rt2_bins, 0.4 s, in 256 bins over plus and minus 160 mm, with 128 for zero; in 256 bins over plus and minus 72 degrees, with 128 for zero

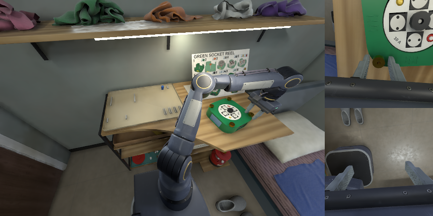R 329 -348 842, 0 0 -100, 0 -100 0, 110. L 534 350 856, 1 0 -100, -11 99 0, 38. Base. Head 78 47. Camera -12 78 1308, 13 67 -73, 98 -20 0

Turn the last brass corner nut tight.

0 128 128 128 128 128 128 0 128 128 129 128 128 188 166 128 128 128 128 128
